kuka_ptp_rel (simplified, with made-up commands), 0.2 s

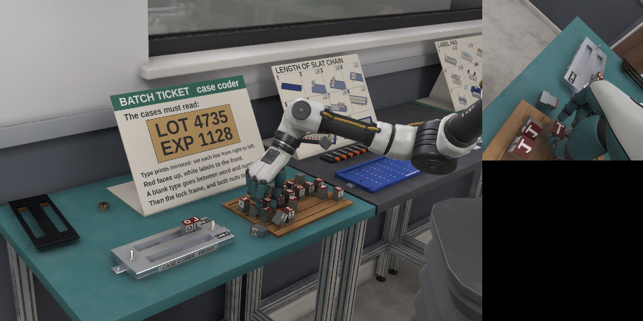R joints 12 44 89 74 -79 -54, 448 -399 47, 0 0 -100, 59 81 0, 14, tips 15 26 125, 16 67 126, 6 43 74, -10 40 66, -21 39 59. Torso joints 447. Base. Camera 335 744 637, 14 -91 -38, -98 -17 5

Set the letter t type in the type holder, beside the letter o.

PTP_REL {A1 -0.07, A2 -0.24, A3 -0.32, A4 -0.18, A5 0.15, A6 -0.34}
GRIP(13.6)
